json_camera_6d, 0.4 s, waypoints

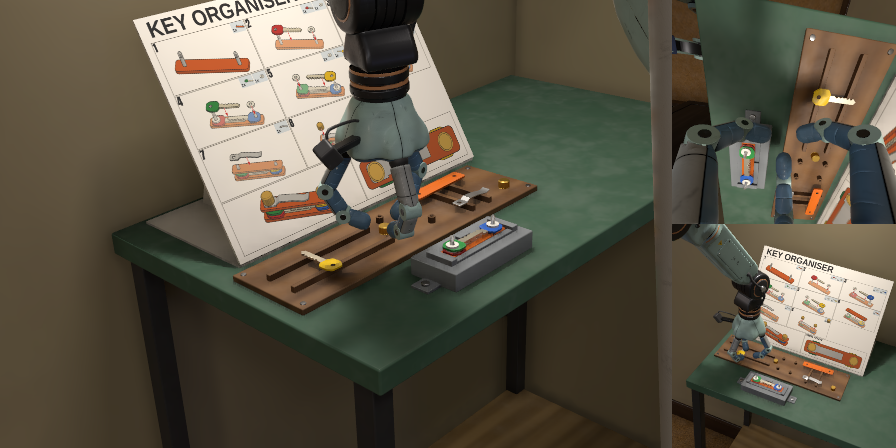R 53 3 1007, 6 90 44, -38 -38 84, 31, tips 0 -24 132, 20 12 133, -20 11 132. Base. Camera 495, -6 -90 -43
{"arm": {"position": [0.053, 0.003, 1.007], "rotation": [-0.922, 0.220, -0.320, -0.383, -0.382, 0.841], "gripper": 0.031, "thumb": [0.000, -0.024, 0.132], "index": [0.020, 0.012, 0.133], "middle": [-0.020, 0.011, 0.132]}, "base": [0.000, 0.000, 0.000]}

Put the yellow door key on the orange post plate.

{"arm": {"position": [-0.007, 0.022, 1.016], "rotation": [-0.722, 0.337, -0.604, -0.689, -0.280, 0.668], "gripper": 0.031, "thumb": [0.000, -0.024, 0.132], "index": [0.020, 0.012, 0.133], "middle": [-0.020, 0.012, 0.132]}, "base": [0.000, 0.000, 0.000]}
